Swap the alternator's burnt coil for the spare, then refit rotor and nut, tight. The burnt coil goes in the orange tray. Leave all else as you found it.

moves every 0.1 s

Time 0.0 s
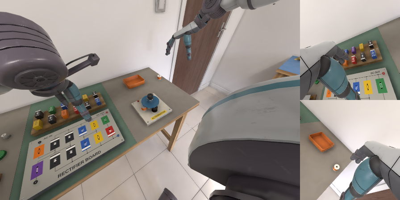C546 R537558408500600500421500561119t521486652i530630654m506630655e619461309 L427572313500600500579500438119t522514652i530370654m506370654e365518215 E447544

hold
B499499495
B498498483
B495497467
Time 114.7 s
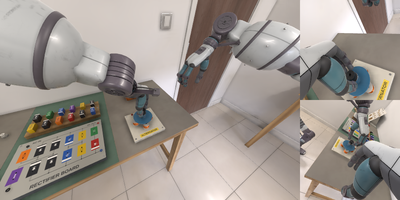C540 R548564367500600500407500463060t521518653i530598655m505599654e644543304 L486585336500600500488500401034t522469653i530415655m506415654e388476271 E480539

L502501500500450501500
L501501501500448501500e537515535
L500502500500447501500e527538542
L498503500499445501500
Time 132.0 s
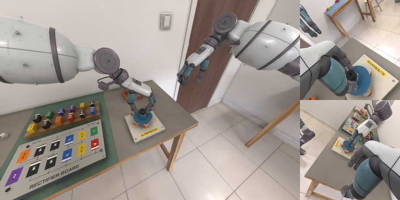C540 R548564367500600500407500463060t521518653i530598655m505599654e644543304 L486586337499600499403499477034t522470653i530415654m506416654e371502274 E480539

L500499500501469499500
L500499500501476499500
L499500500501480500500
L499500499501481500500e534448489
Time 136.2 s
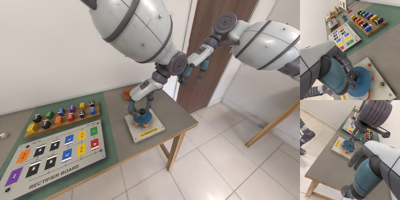C540 R548564367500600500407500463060t521518653i530598655m505599654e644543304 L486586335499600500592500538029t521468653i530418654m506419654e441467287 E480539

L499500500500503500500i500504500e491505503
L500500500500506500500t501496499i500502499m500501499e490505503
L500501499499525500500t501490499i500504499m500501499e469517507
L499502499499545500500t501486497i500506498m500503498e443535512
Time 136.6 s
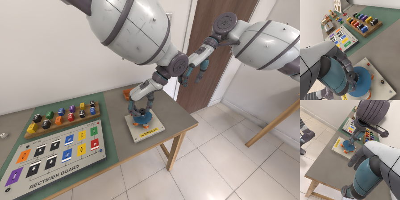C540 R548564367500600500407500463060t521518653i530598655m505599654e643543304 L486586335499600500597501524024t522466653i530421654m506422654e434471289 E480539

L498502500500556500500t501486497i500509498e426550513
L498501500501559499500t500488497e429547505
L498501500501559499500i499510497m500502500e433539495
L499501500501559500500t501488497e431539488
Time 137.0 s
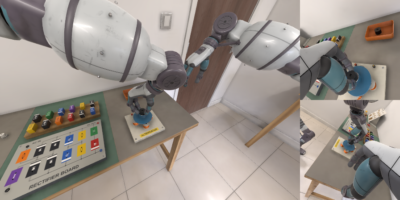C540 R548564367500600500407500463060t521518653i530598655m505599654e644543304 L486586335500600500585500447021t521465653i530421655m506425653e407488292 E480539

L499501500501559500500
L499501501500559499500
L499500500500558499500e442517466
L499500500500556499500
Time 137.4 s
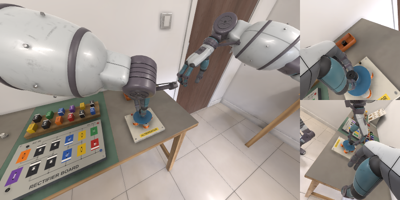C540 R548564367500600500407500463060t521518653i530598655m505599654e644543304 L485586336499600499519500402020t521464653i529420654m506426653e383498282 E480539

L500501500501550499500e453517468
L500501500500545498500
L500500500500542498500e474510478
L500500500499538499500
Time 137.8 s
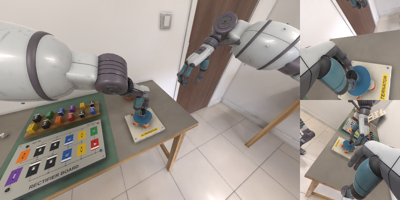C540 R548564367500600500407500463060t521518653i530598655m505599654e644543304 L486586336499600500455500411020t520463652i529420655m506426653e369503272 E480539

L500500500499534499500
L500500500500532499500
L501500500500532498500
L501500500499533499500e490545506
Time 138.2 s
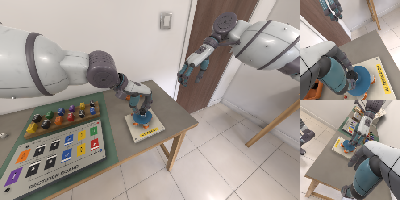C540 R548564367500600500407500463060t521518653i530598655m505599654e644543304 L486586336499600501420500440020t520463652i529420655m506426653e364509270 E480539

L501501500499533499500e493561511
L501501500499533500500e500555514
L501501500499535500500
L502501499500540501500
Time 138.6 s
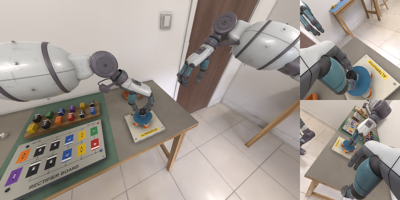C540 R548564367500600500407500463060t521518653i530598655m505599654e644543304 L486586337500600500401500483020t520463652i529420654m506426653e364530275 E480539

L502501499500541501500e523524525
L501501499499528500500
L501501499499512500500t504489498i500511497m500501499
hold
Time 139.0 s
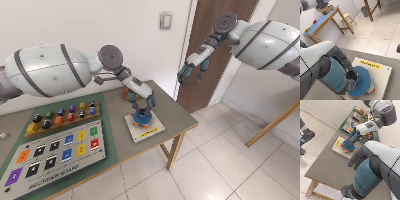C540 R548564367500600500407500463060t521518653i530598655m505599654e644543304 L486586336501600500403501523020t519464653i529421654m506426653e370537281 E480539

hold
L500501499500503501500t505483496i500513496m500502499
L500501499500509501500t507468489i500523492m500507497
L501501499500517501500t509455480i500532486m500512495
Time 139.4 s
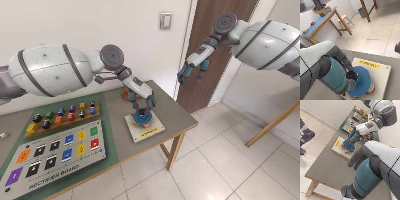C540 R548564367500600500407500463060t521518653i530598655m505599654e644543304 L486586337501600500404501529019t520463653i530421654m506427652e371538283 E480539

L501501499500526501500e521504518
L501501498500539501500i501533486
L502501499500550502500t506458482i506530489m501507497e543502532
L502501498500556502500t504462485i504528490m501506498e549499533
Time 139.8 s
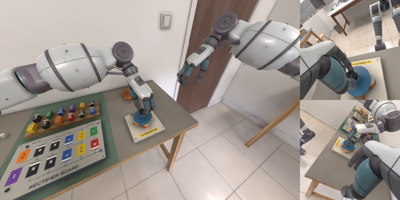C540 R548564367500600500407500463060t521518653i530598655m505599654e644543304 L486585337501600500430501572016t522462653i532421655m505430652e383541291 E480539

L501500496500558502500t504468488i497524491m501503499e549490530
L501500496501558502500t500474491i496519493m501501499e547466525
L501500496501554502500t497479494i498516495m501498501e542441517
L500499497500536502500t493482495i500514496m501496502e529452509
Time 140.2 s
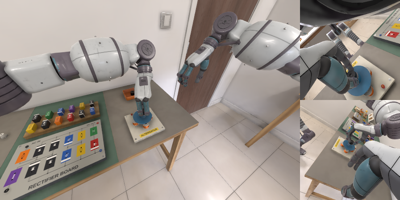C540 R548564366500600500407500463060t521518653i530598655m505599654e644543304 L487585336502600500501500600018t530463653i529421655m506430652e400529301 E480539

L499500498t490482495i500515496m500498501
Li500515495
Lt494482495i499513496
Lt496486496i500509497
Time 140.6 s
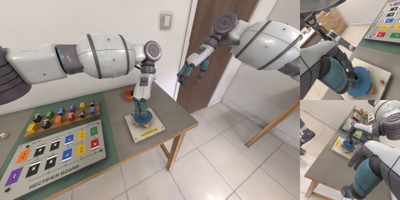C540 R548564367500600500407500463060t521518653i530598655m505599654e644543304 L487585336501600499514501599020t524465654i530423654m506427653e403524302 E480539

Lt499495499i500503499
L501500499501499501500t501500500i500499500
L501500499501498501500t501500500m500499500
L500501500501495501500t499500500i500499500
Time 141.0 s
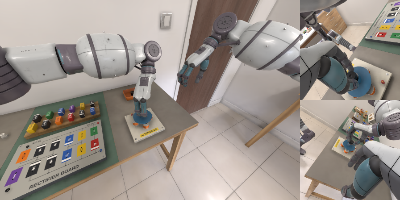C540 R548564367500600500407500463060t521518653i530598655m505599654e644543304 L487585336501600499513501599023t526467654i530421655m506427653e403524302 E480539

L500501500501486501500t499500500i500499500m500498500e492497496
L500501501500476501500t499502499i500497500m500497500
L499500501500468501500t498505499i500493500m500491501e478500489
L499500501500463500500t497504499i500494500m500491501e472498485
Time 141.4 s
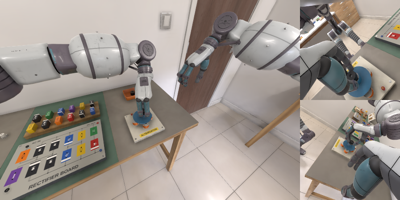C540 R548564367500600500407500463060t521518653i530598655m505599654e644543304 L487585336500600500484500599029t525470654i530417655m506422653e398524299 E480539

L498500501501460500500t497502500i500497500m500493501
L498500501500460499500t498499500m500496501e465498479
L499500502500460499500t499498500m500498500
L499500502500462499500e468493477
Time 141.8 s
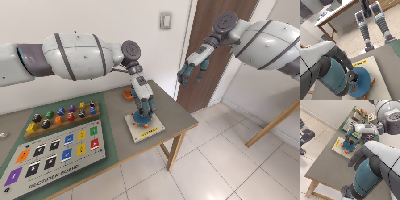C540 R548564366500600500407500463060t521518653i530598655m505599654e644543304 L487585336500600499435500576036t522471653i530414655m506415655e386523292 E480539

L499500501501475499500
L499499500t500499500
hold
L500500501500499500500
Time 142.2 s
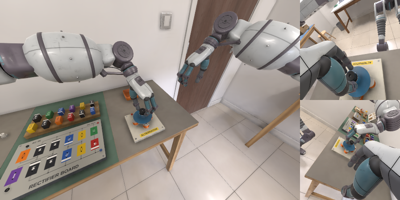C540 R548564366500600500407500463060t521518653i530598655m505599654e644543304 L487585336500600500420500560035t522470653i530414655m506415654e380521288 E480539

hold
hold
hold
hold
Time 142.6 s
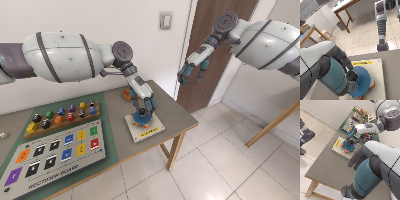C540 R548564366500600500407500463060t521518653i530598655m505599654e644543304 L487585336500600500419500559035t522470653i530414655m506415654e380521288 E480539

hold
L499500500
hold
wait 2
L500500500500501500500t500498500i500502500m500501500
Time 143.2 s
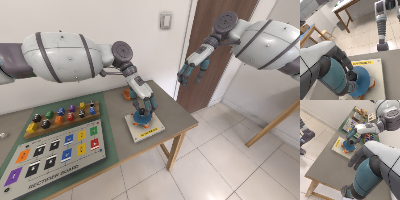C540 R548564366500600500407500463060t521518653i530598655m505599654e644543304 L486585336500600500419500559035t522470653i530414655m506415654e380521288 E480539

Lt500495500i500505500m500505500
L500500500500501500500i500505500m500508500
L500500500500501500500t500496500i500505500m500504500
L500500500500502500500t500496500i500505500m500505500
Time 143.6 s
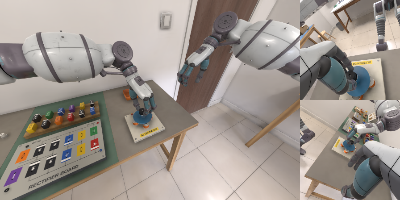C540 R548564366500600500407500463060t521518653i530598655m505599654e644543304 L486585336500600500420500560025t522465653i530419655m506421654e380521288 E480539

L500500500500502500500t500493498i500505498m500501499
L500500500500503500500t502478493i499514495m500506497
L500500500500504500500t503466487i499522492m501509496
L501500500500510500500t504463485i499525491m501510496
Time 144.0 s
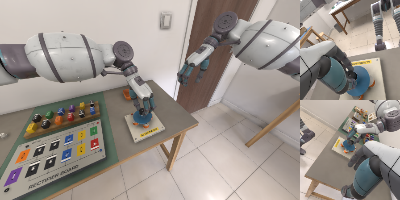C540 R548564366500600500407500463060t521518653i530598655m505599654e644543304 L486585336500600500423500563019t522462653i530421654m506424653e381522288 E480539

L502499500500518500500t504459481i499529488m501511495e515502511
L502499499500527501500t505455478i499532486m501513494
L502499498500533501500t503454477i500533485e529501519
L502499498500539501500t500457479i499532486m501510496
